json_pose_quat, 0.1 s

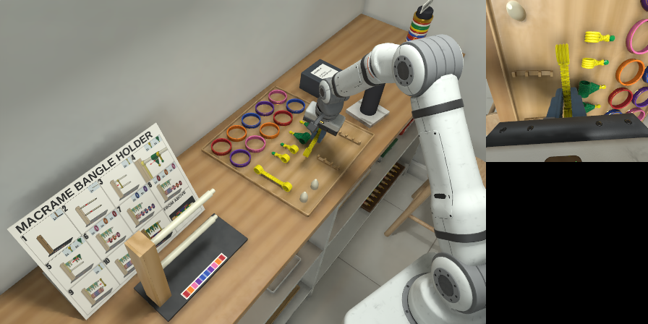R 640 -151 77, 17 -3 -98, 89 43 14, 13. Base. Camera 15 547 1015, 54 -36 -76, -56 -83 0
{"arm": {"position": [0.640, -0.151, 0.077], "rotation": [0.081, 0.534, 0.841, 0.031], "gripper": 0.013}, "base": [0.000, 0.000, 0.000]}

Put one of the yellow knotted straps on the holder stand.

{"arm": {"position": [0.636, -0.125, 0.089], "rotation": [0.141, 0.489, 0.860, 0.051], "gripper": 0.000}}
